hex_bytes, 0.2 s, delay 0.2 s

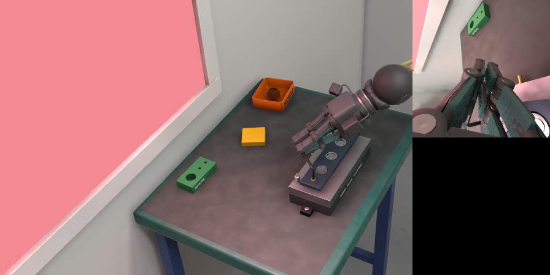R 109 836 984, -86 50 -13, 49 87 12, 4. Camera 1746, -8 62 78, 99 13 0

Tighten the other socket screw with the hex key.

7F48377A28019218B4FFF
